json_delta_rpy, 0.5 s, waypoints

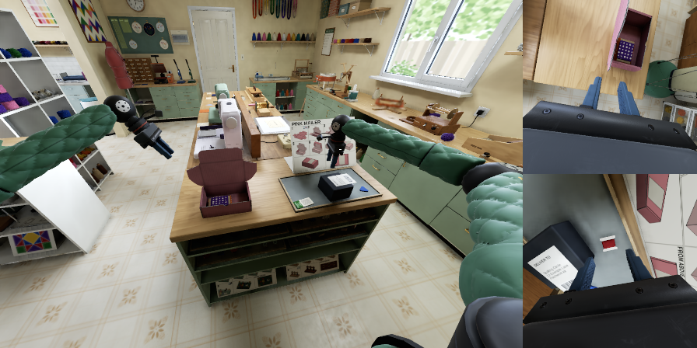R 825 -577 112, 0 0 -100, 97 -25 0, 56. L 842 191 262, -6 -50 -87, -100 5 3, 30. Base. Head -14 36. Camera 149 -23 619, 78 -20 -60, -24 -97 0

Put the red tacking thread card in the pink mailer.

{"right": {"position": {"x": -4.4, "y": -4.2, "z": -91.6}, "rotation": {"roll": 0.0, "pitch": 0.0, "yaw": 0.2}}, "left": {"position": {"x": 0.2, "y": -0.9, "z": 0.0}, "rotation": {"roll": -0.1, "pitch": 0.0, "yaw": 0.0}}, "head": {"pan": 0.0, "tilt": -0.2}}
